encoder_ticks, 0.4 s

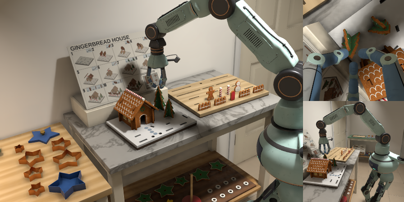R joints 17 34 79 4 63 -99, 542 -154 1007, -2 4 -100, 17 98 4, 22, tips 0 -19 146, 16 9 146, -16 10 146. Torso joints 289. Camera 101 1226 1628, 30 -85 -44, -95 -31 -5
2238,2435,2944,2098,2761,925,22,0,-19,146,16,9,146,-16,10,146,289

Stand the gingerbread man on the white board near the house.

2268,2354,3011,2031,2792,793,28,0,-22,146,19,11,146,-19,11,146,289
